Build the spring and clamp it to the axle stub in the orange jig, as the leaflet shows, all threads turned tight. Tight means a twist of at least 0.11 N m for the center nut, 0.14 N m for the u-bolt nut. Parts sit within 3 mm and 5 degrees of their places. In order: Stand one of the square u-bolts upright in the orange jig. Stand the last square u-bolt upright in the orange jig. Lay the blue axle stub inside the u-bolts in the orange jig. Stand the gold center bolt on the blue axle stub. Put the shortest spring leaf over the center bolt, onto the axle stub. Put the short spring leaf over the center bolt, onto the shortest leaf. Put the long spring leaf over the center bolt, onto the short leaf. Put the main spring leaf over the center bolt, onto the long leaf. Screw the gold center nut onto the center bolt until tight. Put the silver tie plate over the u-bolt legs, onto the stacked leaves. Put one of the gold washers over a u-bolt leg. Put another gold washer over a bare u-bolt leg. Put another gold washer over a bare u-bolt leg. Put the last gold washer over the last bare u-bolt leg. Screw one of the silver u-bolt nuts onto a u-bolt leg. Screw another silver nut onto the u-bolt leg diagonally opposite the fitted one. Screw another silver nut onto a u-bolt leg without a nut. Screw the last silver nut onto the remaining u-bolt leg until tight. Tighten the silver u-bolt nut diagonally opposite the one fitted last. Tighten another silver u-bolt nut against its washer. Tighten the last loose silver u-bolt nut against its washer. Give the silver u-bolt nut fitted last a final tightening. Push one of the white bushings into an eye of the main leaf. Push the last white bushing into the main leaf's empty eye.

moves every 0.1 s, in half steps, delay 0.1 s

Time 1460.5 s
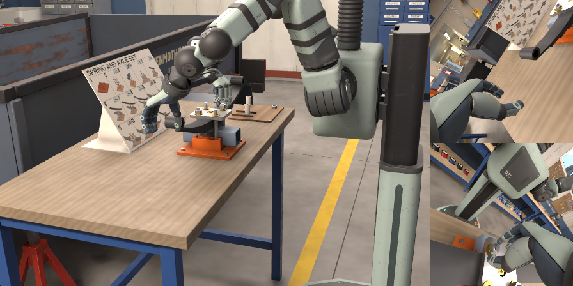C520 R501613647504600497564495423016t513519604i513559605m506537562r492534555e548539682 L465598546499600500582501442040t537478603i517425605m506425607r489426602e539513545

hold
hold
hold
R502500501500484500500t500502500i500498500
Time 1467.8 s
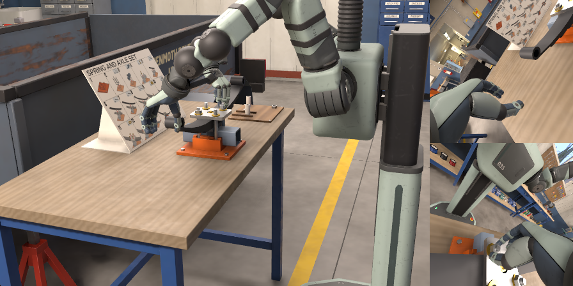C520 R501613647503600497551496414006t512525604i513551605m506537560r492534554e552541690 L464598546499600501582501442040t537478603i517425605m506425607r489426602e539513545

R503500499500620500500t503516495m500500497r500500498
R503500499500618500500r500500498
R503500499501618503500
R503500499502618501500t504516495m500500498r500500498
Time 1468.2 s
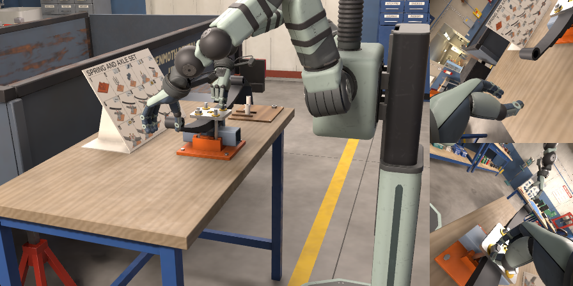C520 R502613647500600497458498409006t511526604i513552605m506537557r492534551e567545708 L465598546499600500582501442040t537478603i517425605m506425607r489426602e539513545

R504500498500612500500
R503500499500604500500e477450443
R503498499501572503500m500500498r500501498
R501498498501532503500
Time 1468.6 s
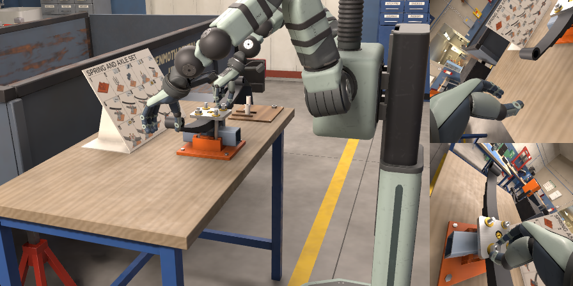C520 R502613647498600499408498460006t512526604i513552605m506537555r492534549e569537703 L465598546499600500582501442040t537478603i517425605m506425607r489426602e539513545

R503500499500508500500
hold
Rt502515495i503484494m500501499r500501500
R503498499t501507498i501493498
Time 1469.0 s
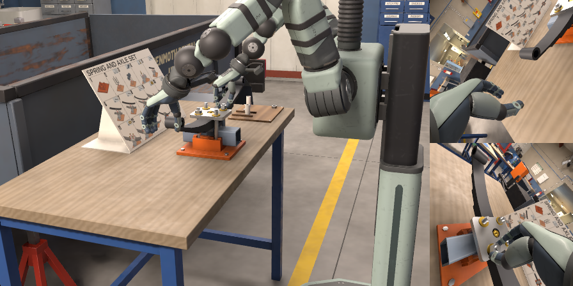C520 R502613647497600500402497483006t513525604i513551605m506537553r492535547e567534699 L464598546499600500582501442040t537478603i517425605m506425607r489426602e539513545

R502498501500498500500t499500500i500501500m500500501r500499500
R502496501500494500500t500499500m500499501r500499500
R502494501500490500500t500499500
R503492499500462500500t500499500i500500499
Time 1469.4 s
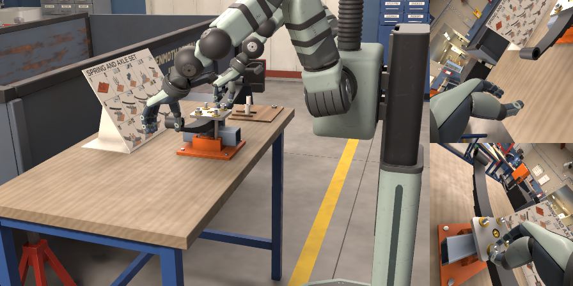C520 R502613647497600500402497480009t512524604i513553606m506537554r492534547e568535699 L465598546499600500582501442040t537478603i517425605m506425607r489426602e539513545

R504492500500422500500t500498500i500501500
R502494504500398500500t500495500i500506500m500500501r500500501
R502496504500392500500i500507500m500498503r500499504e493542526
R502498501500392500500t500497500m499500505r500500506
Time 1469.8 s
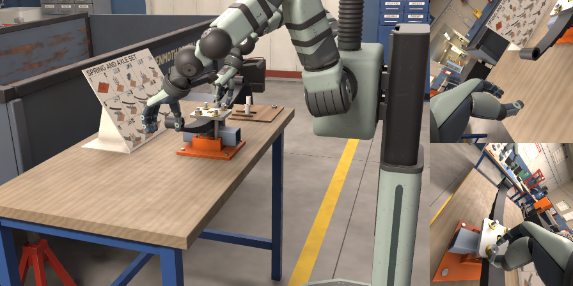C520 R502611647498600498428498430014t512521604i513557605m506537554r492534548e571541707 L465598546499600500582501442040t537478603i517425605m506425607r489426602e539513545

R501500498500390500500t501500500i500502500m499500505r500500506
R501500498500390500500t500501500i500499500m499501505r500500504
R501500498500392500500m500500504
R503504499500392500500m500500502r500500501
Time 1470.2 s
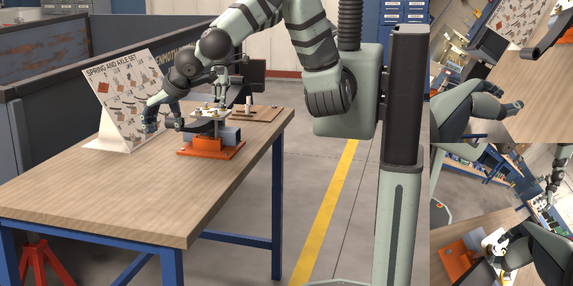C520 R501611647500600497500497400016t513519604i513560605m505536560r492534554e562543703 L465598546499600500582501442040t537478603i517425605m506425607r489426602e539513545

R504506500500392500500m500500502r500500501
R504504500500418500500
R503500499500458500500
R504500500500484500500
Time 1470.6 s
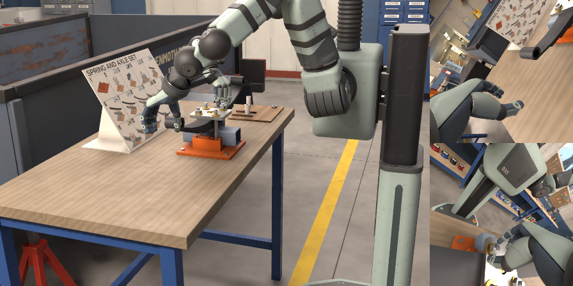C520 R501613647502600497558496419015t512520604i513559605m505536562r492534555e549540684 L464598546499600500582501442040t537478603i517425605m506425607r489426602e539513545

hold
hold
hold
hold
